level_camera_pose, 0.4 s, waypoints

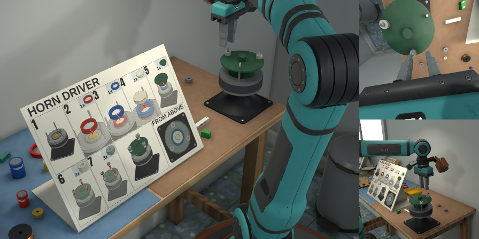R 138 609 1259, -1 100 0, -65 -1 -76, 30. Base. Camera 818, 0 58 82, 100 0 0
R534652565499600500435499424030 B500500500

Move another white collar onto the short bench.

R559652565501600500438500422030 B500499500
